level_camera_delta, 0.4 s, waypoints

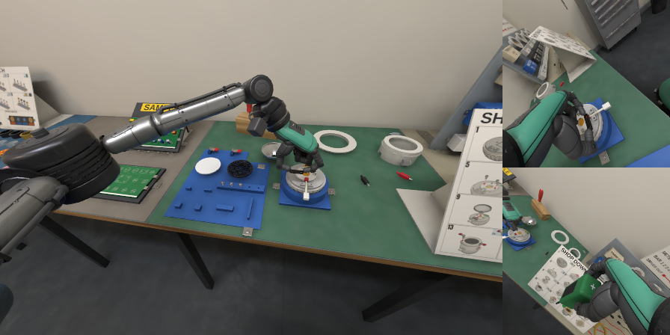R 522 3 116, -2 100 0, 0 0 100, 37, tips 15 18 124, 23 70 125, 6 70 126, -10 43 56, -22 42 51. L 102 317 340, 0 100 0, -98 0 19, 17, tips 17 -24 107, 17 -68 108, 6 -45 64, -10 -43 57, -21 -41 52. Base. Head 11 27. Camera 1199, -3 66 75, 100 5 0

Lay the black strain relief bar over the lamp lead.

R500499500500500500485t500517496i499493499m499492497r500500500l500500501 L530525494500500499485t500496499i500505499m500500500r500500500l500500501 E500500
